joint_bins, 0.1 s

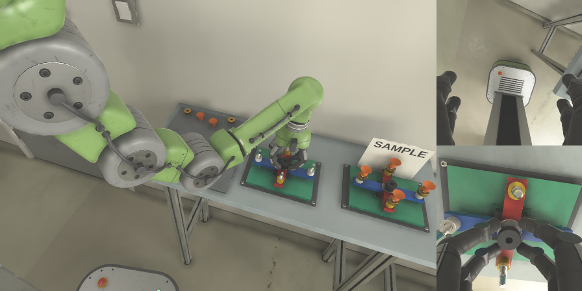R joints 48 19 13 75 129 136 172, 400 -552 64, -1 0 -100, -2 -100 0, 21, tips 18 -18 147, 18 19 147, -18 17 146, -18 -18 147. L joints -17 -35 85 64 118 150 -125, 415 94 168, 0 0 -100, 17 -98 0, 126, tips 18 74 147, 18 -74 147, -18 -74 147, -18 74 147. Torso joints 813. Base. Camera -157 -431 721, 67 10 -74, 15 -99 0

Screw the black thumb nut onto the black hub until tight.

128 129 126 129 128 128 128 36 128 128 128 128 128 128 128 128 128 128 128 128 128 128 128 128 128 128 128 255 128 128 128 128 128 128 128 128 128 128 128 128 128 128 128 128
